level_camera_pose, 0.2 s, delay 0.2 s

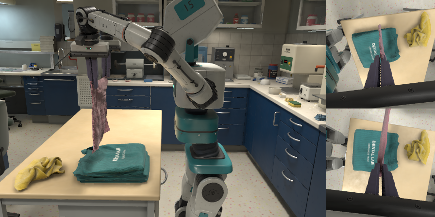R -270 188 1286, 0 97 -24, -100 0 0, 7. L -266 190 1035, -2 97 23, -100 -1 -3, 3. Base. Camera 1442, 0 26 97, 100 -2 0
R433547571500597476400500500007 L434547509498597523400499497003 B500500500

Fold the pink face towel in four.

R433547568500597476400500498007 L434548506500598521400500498000
